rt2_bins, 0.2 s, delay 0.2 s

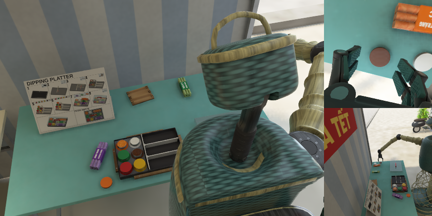R 872 -446 863, 0 0 -100, 100 3 0, 80. Base. Camera -292 244 2039, 66 -12 -74, -21 -98 -3

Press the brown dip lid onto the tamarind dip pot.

0 127 129 128 128 128 128 72 128 128 128
